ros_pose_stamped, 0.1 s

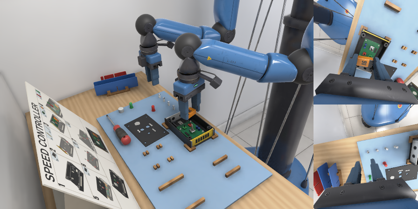R 388 -296 95, 0 0 -100, 0 100 0, 30. L 396 -40 90, -1 0 -100, 98 20 0, 47. Camera 774 460 566, -37 -73 -57, -85 52 -10
right_pose: {position: {x: 0.3884, y: -0.2956, z: 0.0950}, orientation: {x: 0.002, y: 1.000, z: 0.001, w: 0.001}}
right_gripper: {position: 0.0301}
left_pose: {position: {x: 0.3959, y: -0.0404, z: 0.0898}, orientation: {x: -0.631, y: -0.776, z: 0.000, w: 0.004}}
left_gripper: {position: 0.0469}

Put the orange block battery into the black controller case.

right_pose: {position: {x: 0.3885, y: -0.2956, z: 0.0949}, orientation: {x: 0.001, y: 1.000, z: 0.001, w: 0.000}}
left_pose: {position: {x: 0.4023, y: -0.0717, z: 0.0833}, orientation: {x: -0.690, y: -0.724, z: 0.001, w: 0.003}}
left_gripper: {position: 0.0370}
